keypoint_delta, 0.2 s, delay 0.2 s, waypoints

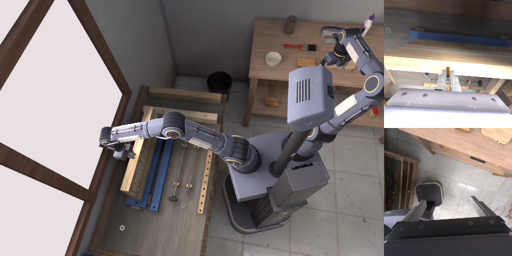R 600 1117 861, 0 100 0, 98 0 20, 110. L -419 1231 479, 21 98 -4, 19 0 98, 8. Base. Camera 1517, -8 89 45, 100 9 0

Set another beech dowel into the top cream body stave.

R500500500500500500500500500 L500511500499499493502499509 B500500499
